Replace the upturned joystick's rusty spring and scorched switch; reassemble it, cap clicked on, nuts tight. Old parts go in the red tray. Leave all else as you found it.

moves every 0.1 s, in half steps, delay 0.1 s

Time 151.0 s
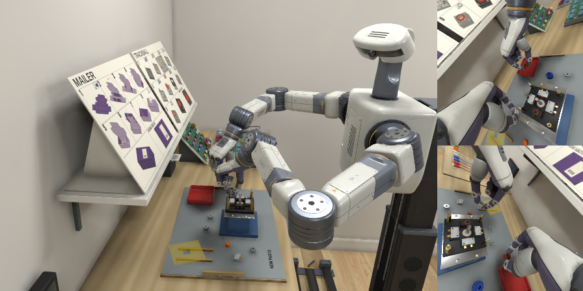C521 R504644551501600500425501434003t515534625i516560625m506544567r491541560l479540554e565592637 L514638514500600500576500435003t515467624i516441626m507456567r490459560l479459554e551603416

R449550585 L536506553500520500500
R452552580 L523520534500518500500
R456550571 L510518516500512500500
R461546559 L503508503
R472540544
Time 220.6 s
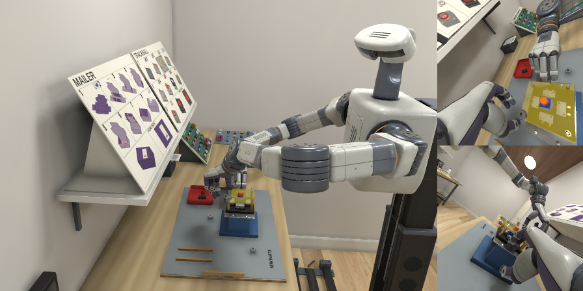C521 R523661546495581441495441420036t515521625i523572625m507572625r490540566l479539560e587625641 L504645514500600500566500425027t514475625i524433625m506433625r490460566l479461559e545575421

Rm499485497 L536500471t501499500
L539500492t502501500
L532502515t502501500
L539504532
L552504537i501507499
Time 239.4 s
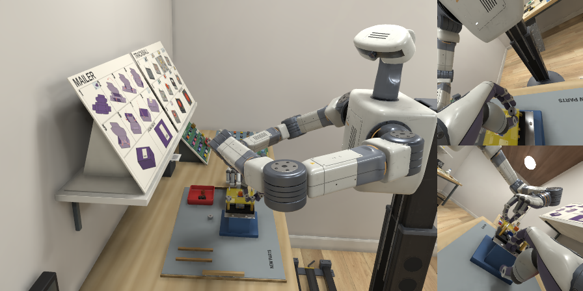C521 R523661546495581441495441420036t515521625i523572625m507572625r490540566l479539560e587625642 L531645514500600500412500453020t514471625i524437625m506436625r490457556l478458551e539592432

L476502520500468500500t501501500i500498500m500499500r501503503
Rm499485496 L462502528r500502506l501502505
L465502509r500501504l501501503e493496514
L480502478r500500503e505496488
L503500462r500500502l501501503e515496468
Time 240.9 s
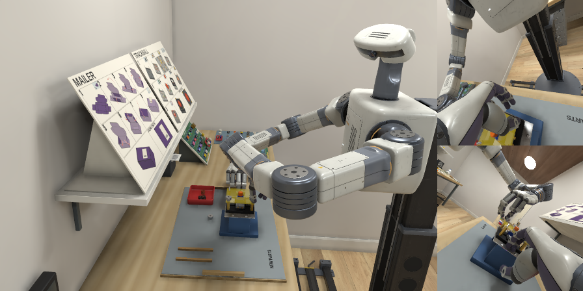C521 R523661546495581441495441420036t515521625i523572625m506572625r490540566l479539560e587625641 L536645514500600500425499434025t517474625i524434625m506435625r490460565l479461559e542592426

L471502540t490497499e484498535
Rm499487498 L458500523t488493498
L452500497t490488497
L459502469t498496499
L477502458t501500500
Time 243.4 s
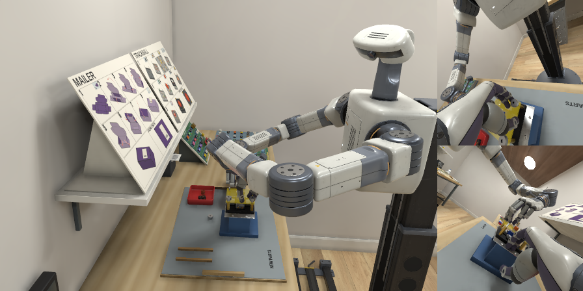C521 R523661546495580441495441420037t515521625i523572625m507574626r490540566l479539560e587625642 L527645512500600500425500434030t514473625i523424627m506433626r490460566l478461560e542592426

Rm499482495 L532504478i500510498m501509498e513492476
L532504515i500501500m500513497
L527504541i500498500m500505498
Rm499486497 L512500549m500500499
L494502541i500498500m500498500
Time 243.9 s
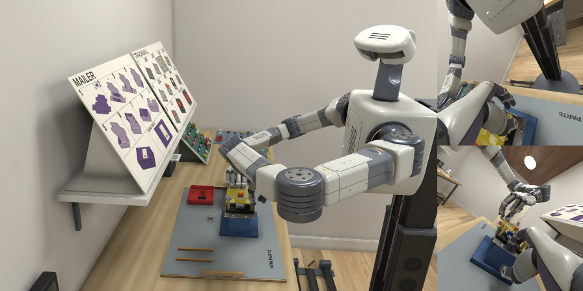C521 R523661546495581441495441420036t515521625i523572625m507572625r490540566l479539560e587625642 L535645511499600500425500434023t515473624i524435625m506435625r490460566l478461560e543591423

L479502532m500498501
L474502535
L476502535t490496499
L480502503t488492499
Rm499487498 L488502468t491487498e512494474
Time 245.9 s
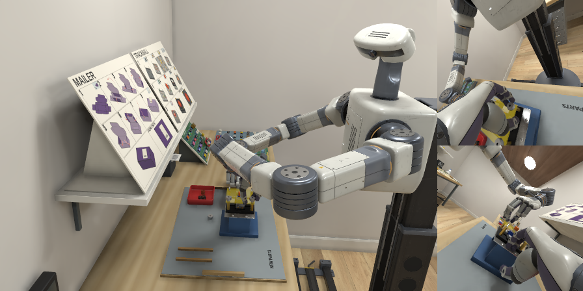C521 R523661546495580441495441420037t515521625i523572625m506574626r490540566l479539560e587625642 L529645510499600501425500434031t515473624i524430626m506424627r490460566l478461560e543592424

Rm500483496 L532502521i500501500m500511497
L525502541i500498501m500503499
L509502545m500499500
L489500538m500498501
Rm500485496 L475502533
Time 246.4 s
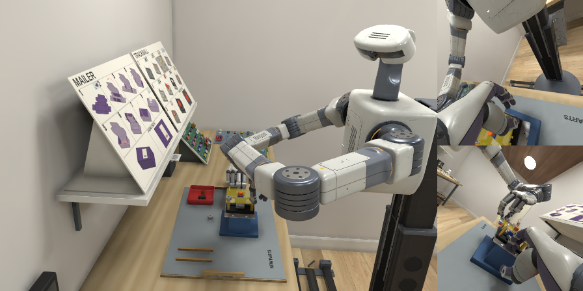C521 R523661546495581441495441420036t515521625i523572625m506572625r490540566l479539560e587625642 L536645514499600500425499434024t515473625i524434626m507434625r490460566l478461560e542592425

L474502537t495498499
L470502536t489497499
L455500519t488493499e491496521
Rm499488498 L452502491t490488498e499494502
L463502466t498497500
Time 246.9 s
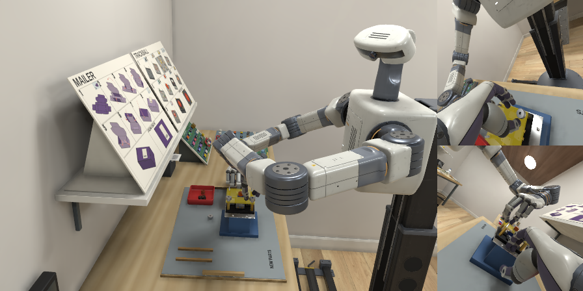C521 R523661546495581441495441420036t515521625i523572625m507572625r490540566l479539560e587625642 L529645520500600500425500434027t515475624i524434626m507433626r490460566l478461560e539592432

L484502459t501500500
Rm499484496 L506500459
L523504459t502501500i500504499
L527504450i501510498
L525504459i500512497
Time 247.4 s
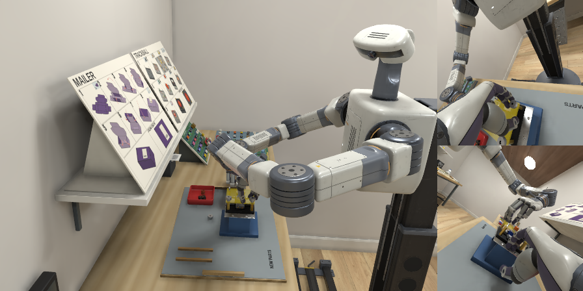C521 R523661546495580441495441420037t515521625i523572625m506574626r490540566l479539560e587625642 L527645512499600501425500434030t515473624i524425627m506431626r490460566l478461560e542592426

Rm500483496 L532504486m501511497e509496485
Rm500483496 L532504521i500499500m500511497e496494507
L525502543m500503499
Rm499486497 L509502545m500499500
L489500538
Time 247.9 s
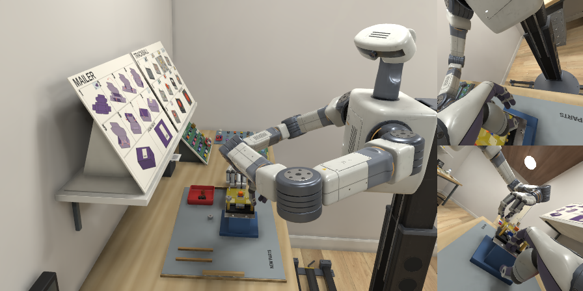C521 R523661546495581441495441420036t515521625i523572625m506572625r490540566l479539560e587625641 L536645511500600500425500434023t515473624i524434625m507435625r490460566l478461560e543591423

L475502533
L474502537t494498500
L468502537502500500500t489497500
Rm500488498 L455502517t488493499
L452502491t490488497
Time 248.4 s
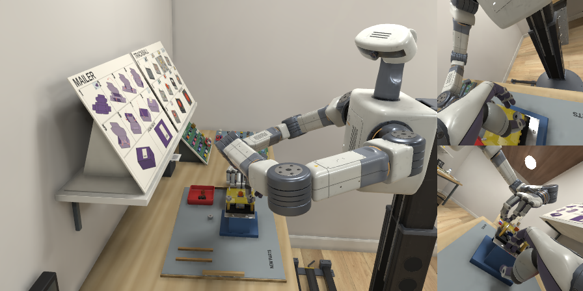C521 R523661545495581441495441419035t515521625i523572625m506570624r490540566l479539560e587625641 L533645518500600499425499434034t525483626i524434625m507433625r490460566l478461560e539592431

L463502468t498497499e505494486
L483502457t501500500
L506502459t503502501
Rm500485496 L521502460
L525504451i500510499
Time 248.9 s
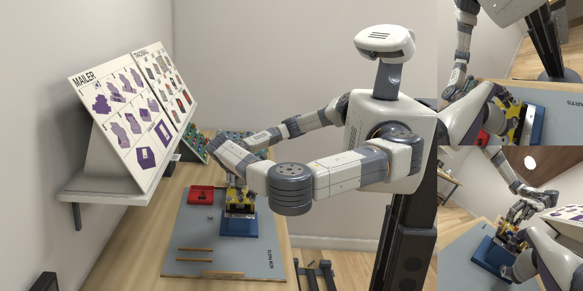C521 R523661546495581441495441420037t515521625i523572625m506573626r490540566l479539560e587625642 L525645514500600501425500434028t514472624i523426626m507433625r490460566l478461560e541592428

L526504456i499512499m500502500
Rm499483495 L534504486m501511498
L534502520i500501500m500512497e496496507
L525502543i500498500m500504499e487496522
L507502546i500497500m500499500e483500531
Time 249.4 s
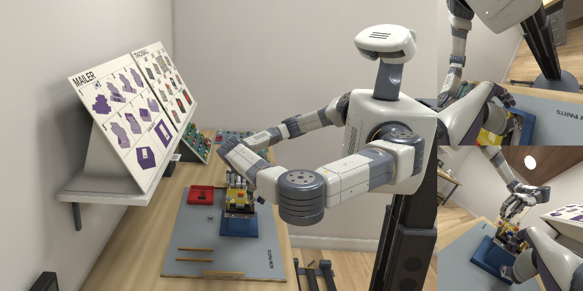C521 R523661545495581441495441419036t515521625i523572625m506571624r490540566l479539560e587625642 L534645509500600501425500434023t515473625i523436625m506434625r490460566l478461560e544592422

L489502538e482502535
Rm500485497 L477502532e483500533
L474502537
L468502537t489497499
L451500518
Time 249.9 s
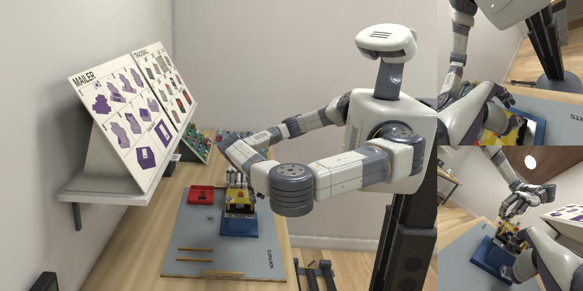C521 R523661545495581441495441419035t515521625i523572625m506571624r490540566l479539560e587625641 L534645517500600499425500434029t528477625i523433625m506434625r490460566l478461560e540592429

Rm499488498 L448500496t482490498
Rm499487498 L462502470t494495499
L484502459t500499500
L506502457t502501501
L523504459e519494460
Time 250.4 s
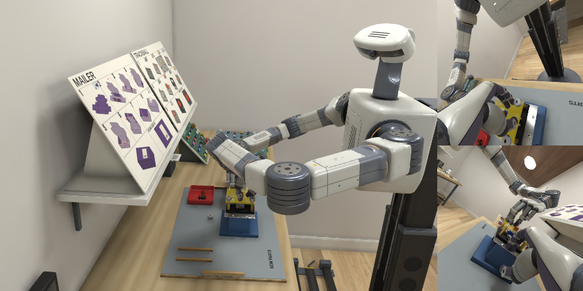C521 R523661546495581441495441420037t515521625i523572625m506574626r490540566l479539560e587625642 L525645515500600501425500434026t512472624i523430626m506433625r490460566l478461560e540593430

Rm499484496 L527504450t502501500i501510498e523492453
L520502464t501500500i500512498
L517506502i500512498
Rm500482495 L504504534498484500500i500502500m501512497
L496504534498444500500i500498501m500510498
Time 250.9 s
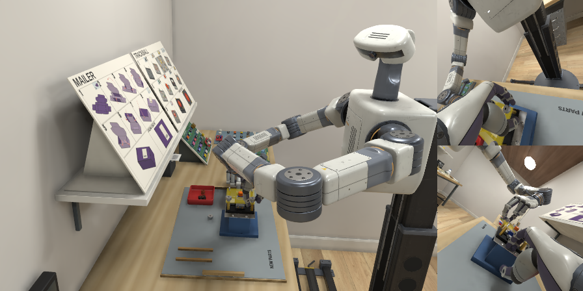C521 R523661546495580441495441420037t515521625i523572625m506574626r490540566l479539560e587625642 L530645509500600501425500434029t515473624i524435625m506425627r490460566l479461560e543592423

L496502516500424498500i500497501m500506499e527484452
Rm499485496 L500500502501450498500m501500500e521484462
L500498498502482500500m500498501
Lm500497501
hold
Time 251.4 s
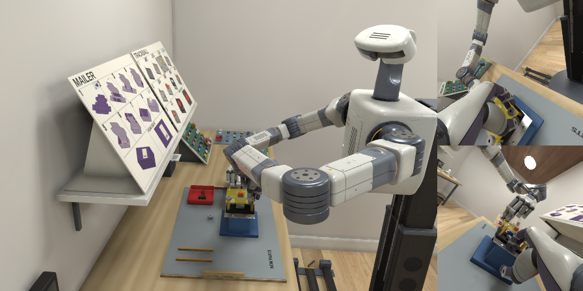C521 R523661545495581441495441420036t515521625i523572625m506572625r490540566l479539560e587625642 L531645513500600500457500410024t515473624i524434625m507435625r490460566l478461560e546590418

hold
L498502500
hold
Rm499485497 L498504500
L498504500
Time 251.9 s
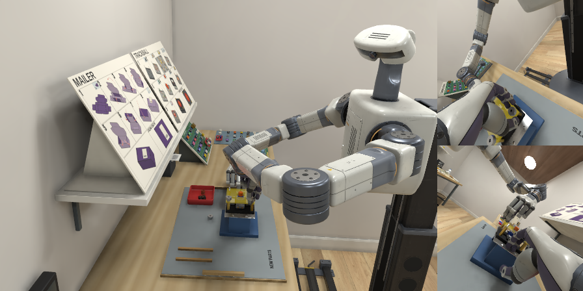C521 R523661546495581441495441420036t515521625i523572625m506572625r490540566l479539560e587625642 L531645513500600500457500410025t515473624i524434625m507434626r490460566l478461560e546590418

hold
hold
Lt500496500i500504500m500504500
Lt500495500i500505500m500506500
Lt500495500i500506500
Lt500495500i500506500m500506500
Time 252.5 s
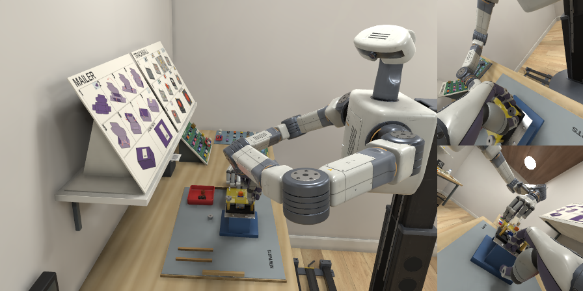C521 R523661546495581441495441420037t515521625i523572625m506573625r490540566l479539560e587625642 L531646513500600500457500410018t515470624i524437626m507437626r490460566l478461560e546590418

Lt500500499i500506500m500501500
Lt500500499i500506499
Lt501492498i499503499m499505498l500500499
Lt502483495i498506497m499509496r500499498l501500498
L496502499500502500500t502476492i498509496m499512495r500500497l501500497
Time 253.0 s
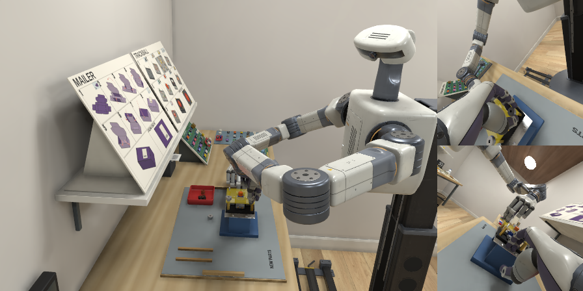C521 R523661546495581441495441420037t515521625i523572625m506573625r490540566l479539560e587625642 L531646514500600500456500410013t515468624i524442626m506439626r490460565l478461559e546590418

Rm500484497 L496502501500526500500t502483495i498507497m500509496r500500497
L496502501500556500500t502485496r500500497l501500497
L496502501500574498500t501486496r500500497
Rm500485496 L498502500500580498500t499486495r500500497l501499498e467506566
L498502500500580500500t497486495r500500497l500500498
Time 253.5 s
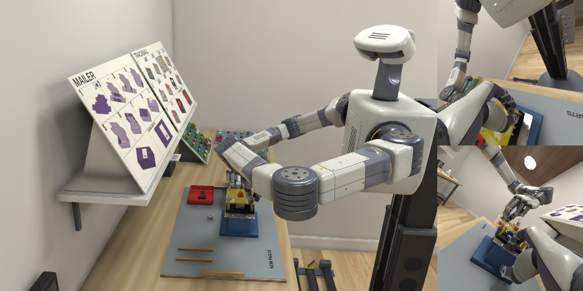C521 R523661546495581441495441420036t515521625i523572625m506573626r490540566l479539560e587625642 L531646513500600500429500429011t518466624i523442625m506440625r490460561l479461555e542592425

L496502501500578500500t496484494i499508497l500500498
L497502503498578500500t495482494m500510496r500499498l500499498e475494566
L497502505498578500500t494481493i499507498m499512495
L496502507500554500500t493482493i499505498r499499499l500499499
L498500507500522500500t491484493r499499499l500499499
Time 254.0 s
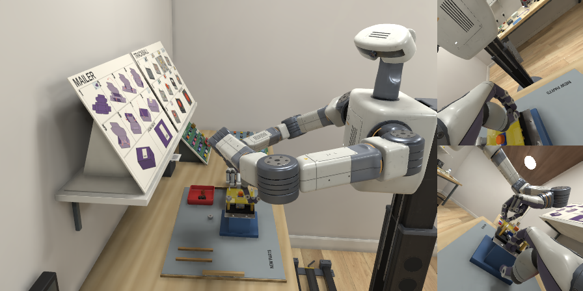C521 R523661546495581441495441420036t515521625i523572625m507572625r490540566l479539560e587625641 L531646513500600500400500499004t522463623i523447624m506440625r490459558l479460552e536592441

Rm499486497 L498500507t496483493i499505498
hold
Lr500499499l500499499
L497502503500500500500
Rm499487497
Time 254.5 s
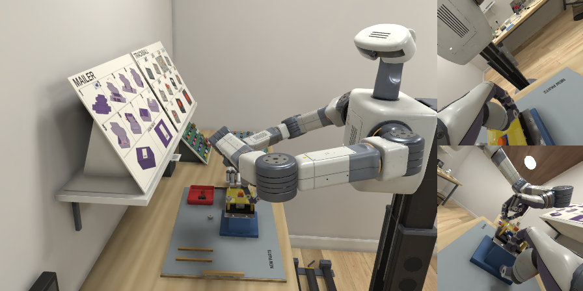C521 R523661546495581441495441419036t515521625i523572625m507572625r490540566l479539560e587625642 L531646512501600500400501504000t523459622i522448623m505441625r490458556l478458551e535592444

Rm499487497
hold
hold
L497502503500500500500i499506498r500499500
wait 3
Rm500487498
L493500506t494492497i500502499m500507497r500500501l500501501
L494498510500496502500t493504500i501493501m501498499r500502504l501501503
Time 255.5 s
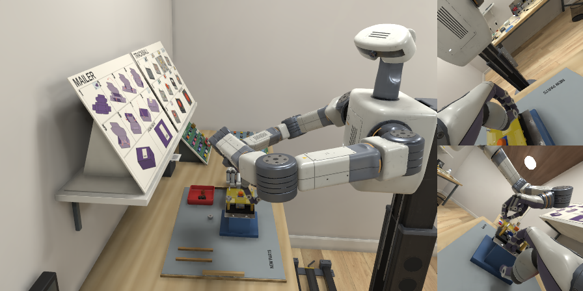C521 R523661546495581441495441420036t515521625i523572625m506572625r490540566l479539560e587625642 L532646512501600500400501505000t523458622i523447624m505443625r490457556l478458551e535592443

L495498512t492516502i501485501m501491500r500503508l500501505
Lt491518502i501485501m501490500r500501505l500502505
Lt490516502i500491501m500492501r500500502l500501503
Lt493509501r500500502l500500502
Rm499486497 Lt499501500l501500502
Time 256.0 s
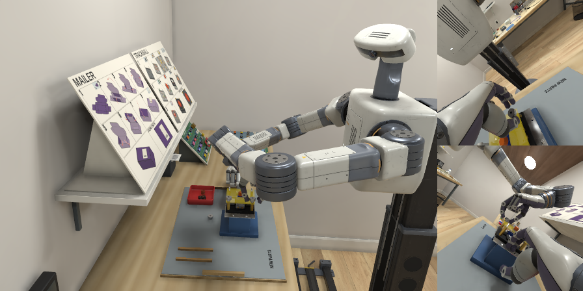C521 R523661546495581441495441420037t515521625i523572625m507573626r490540566l479539560e587625642 L531645513501600500400501504028t515475624i524431625m506432625r490459563l478460556e535592444

L496502499t502498500r500500502
L496498499t502496500i500501500r500500502
L496490501l500500501
L496480501
Rm499486497 L496474501
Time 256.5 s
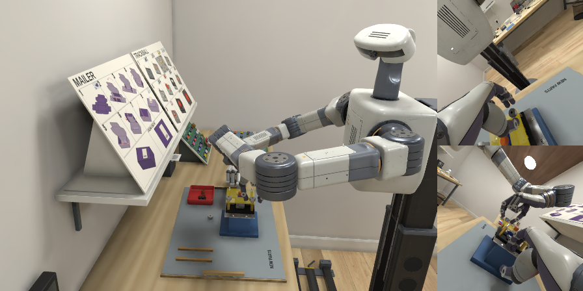C521 R523661546495581441495441420037t515521625i523572625m506573625r490540566l479539560e587625642 L531644513500600500400500503029t515475624i524432626m506431625r490460566l479460559e535592444

L496480501500500500500
L496492501
hold
hold
hold
hold
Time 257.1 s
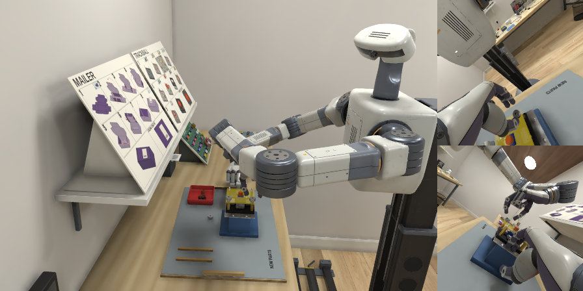C521 R523661546495581441495441420037t515521625i523572625m506573625r490540566l479539560e587625642 L531640513500600500400500503028t515474624i524432626m506431625r490460566l478460559e535590444

hold
Rm500486496
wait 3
L497500503500478500500
L497500503500458500500
L496500499500450500500e514498455
L496502499500448500500
Rm499486497 L496502501500448500500
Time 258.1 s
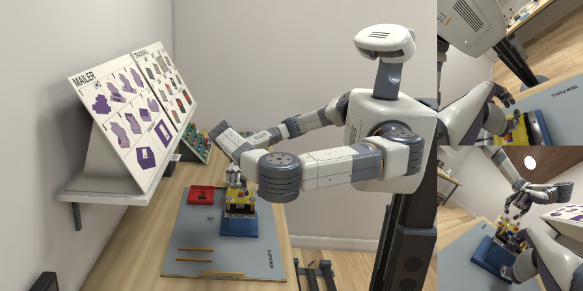C521 R523661546495581441495441420037t515521625i523572625m506573625r490540566l479539560e587625642 L531640514500600500402500480028t515474624i524432626m506431625r490460566l478460559e536590439

L497502503501448498500
L496500501501448498500e520496454
Rm500485498 L496502501500452500500
L498502500500470500500
hold
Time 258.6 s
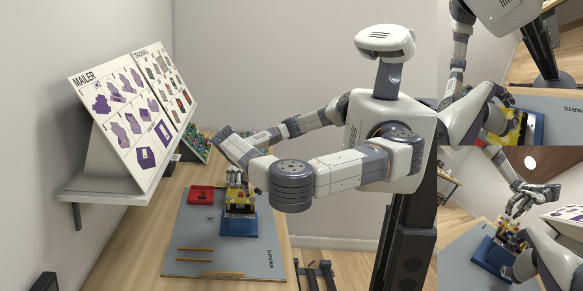C521 R523661546495581441495441420037t515521625i523572625m506573625r490540566l479539560e587625642 L531640514500600500422500437028t515474624i524432626m506431625r490460566l478460559e541590428

hold
hold
hold
L496512501
Rm499485496 L496522501
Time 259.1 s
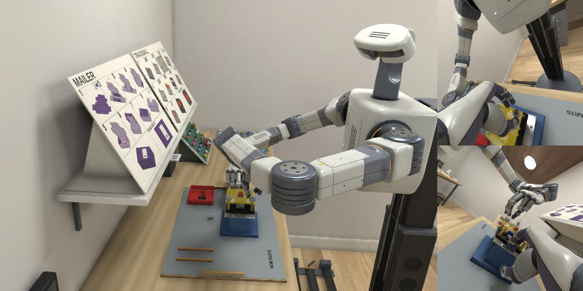C521 R523661546495581441495441420037t515521625i523572625m507573626r490540566l479539560e587625642 L531640514500600500425500434028t515474624i524432626m506431625r490460566l478460559e541590426

L496524501
L496520501
L496516501
L496512501
hold
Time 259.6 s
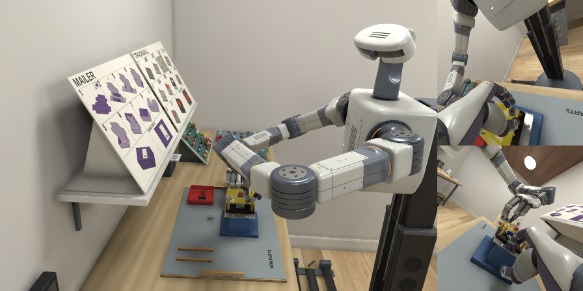C521 R523661546495581441495441420036t515521625i523572625m506572625r490540566l479539560e587625642 L531645514500600500425500434028t515474624i524432626m506431625r490460566l478460559e542592427

hold
L496502501
hold
Rm500486497
L496502501500476500500
L496502501498434500500e525488453
Rm499486496 L498500500500426500500
L500500498502458500500
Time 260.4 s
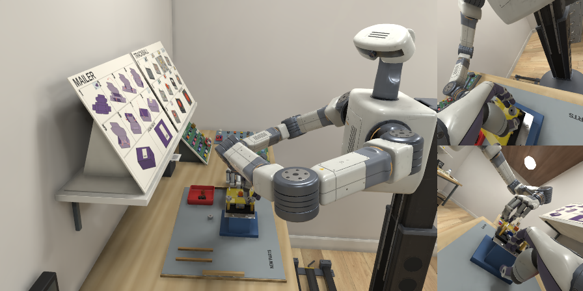C521 R523661546495580441495441420037t515521625i523572625m507573626r490540566l479539560e587625642 L530646514500600499441499420028t515474624i524432626m506431625r490460566l478460559e544592422

hold
L495502503
L495502503500500500500
Lt500496500i500506500m500505500
hold
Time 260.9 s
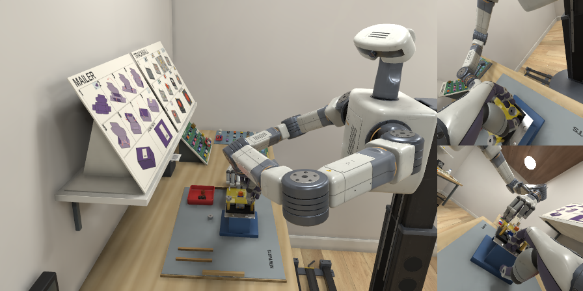C521 R523661546495581441495441420037t515521625i523572625m506573625r490540566l479539560e587625642 L531645514500600500457500410028t515474624i524432626m506431625r490460566l478460559e546591418

Rm500486497 Lt500496500i500507499m500505500
Lt500496500i500507499m500505500
Lt500496500i500506500m500505500
Lt500496500i499500500m500505500
Rm499485498 Lt500499499i499502499m500501499
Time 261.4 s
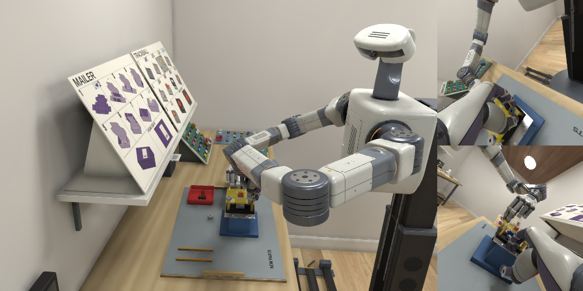C521 R523661546495581441495441420037t515521625i523572625m507573625r490540566l479539560e587625642 L531645514500600500457500410015t515469624i524440626m506438625r490460566l478460559e546591418

Lt501491497i499506498m500504498r500500499l500500499
Lt502485495i499510497m500507496r500500497l500500497
Ll501500497
L496502501500506500500t501486496r500500497
L496502501500532500500r500500497l501499498
Rm499485496 L496502501500560498500m499506498l500499498e474502544
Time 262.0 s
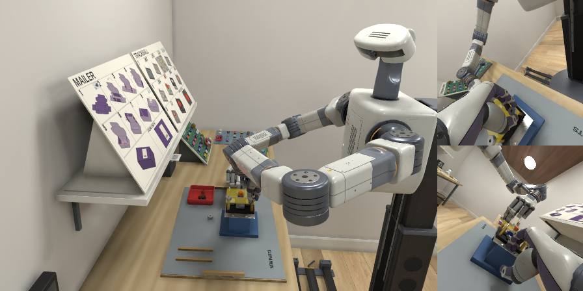C521 R523661546495581441495441420037t515521625i523572625m506573626r490540566l479539560e587625642 L531646514500600500455500411012t515467624i524441626m507440625r490460563l479460556e546591418

L496502501500576498500r500500497l500500498
L498502500498578500500l500500498
L498502500500580500500t497485495i498510497r500499497l500499498
L498502500500580500500t496482494i498511496m501506497l500499498e473498566
L496502501500578500500t496480493m500507497r500499498
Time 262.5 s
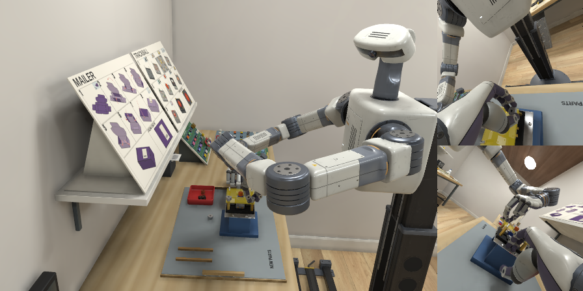C521 R523661546495581441495441420036t515521625i523572625m506572625r490540566l479539560e587625642 L531646514500600500411500455011t519467624i524441626m505441625r490459559l479459553e539593432

Rm500486497 L496502501498574500500m500508496l500499499
L496502501498548499500r499499499
Lt493482493r499499499
Rm500486497 L497500503500504500500
hold
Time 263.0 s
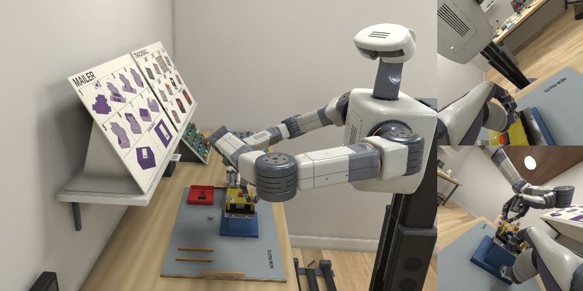C521 R523661546495581441495441420036t515521625i523572625m506572625r490540566l479539560e587625641 L531646513500600500400500502008t520465624i524444625m505441625r490458557l478458551e535592444

Lt491483493i498507497m500510495r500499499
Lt495492497i499503499m500505498
Lt501500500i501500500m500501500r500501500
Lt500502500i500498500m500498500r500501500
Lt499504500i500496500m500496500
Rm499486497 L497502503t497507500i499491500m500493500r500501502l500501501
Lt495508500i500490500m501494500r500501504l501502505
